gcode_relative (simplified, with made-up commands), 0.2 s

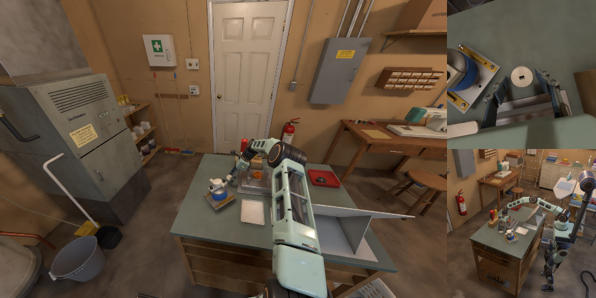R 706 -10 34, 11 42 -90, 97 -25 0, 71. Base. Camera 8 125 740, 82 -10 -56, -12 -99 0

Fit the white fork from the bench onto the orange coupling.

G91 G1 X-0.1 Y0.1 Z-0.4 A0.0 B0.0 C0.0 S31.1
